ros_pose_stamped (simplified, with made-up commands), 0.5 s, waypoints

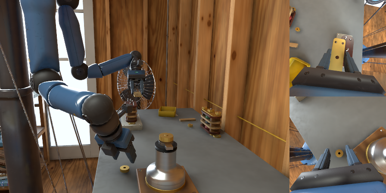R 332 -354 913, 29 50 -82, 86 -50 0, 49. L 426 153 1024, -1 -57 -82, -100 2 0, 42. Base. Camera 312 -972 1227, 13 97 -20, 99 -14 0
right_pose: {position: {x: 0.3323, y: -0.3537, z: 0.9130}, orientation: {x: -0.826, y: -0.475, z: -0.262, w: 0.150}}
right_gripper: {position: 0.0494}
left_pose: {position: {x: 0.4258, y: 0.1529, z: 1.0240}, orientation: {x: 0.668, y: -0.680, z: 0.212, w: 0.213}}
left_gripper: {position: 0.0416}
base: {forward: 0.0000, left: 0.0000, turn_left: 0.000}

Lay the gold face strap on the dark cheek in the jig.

right_pose: {position: {x: 0.3321, y: -0.3537, z: 0.9130}, orientation: {x: -0.826, y: -0.475, z: -0.262, w: 0.150}}
left_pose: {position: {x: 0.4038, y: 0.1317, z: 1.0227}, orientation: {x: 0.668, y: -0.681, z: 0.212, w: 0.213}}
left_gripper: {position: 0.0309}
base: {forward: -0.0001, left: 0.0000, turn_left: 0.000}
